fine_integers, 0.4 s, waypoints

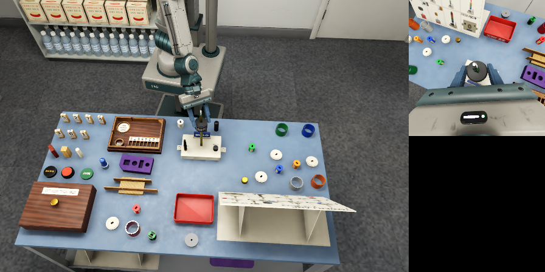R 426 224 210, 49 36 -79, 59 -81 0, 49. Base. Camera 1119 402 1234, -52 -12 -84, -23 97 0
42596,22415,21048,-26644,-8728,-9046,4859,0,0,0

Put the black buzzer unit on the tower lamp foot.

42598,22323,11728,-26618,-8723,-9068,3861,-4,0,5
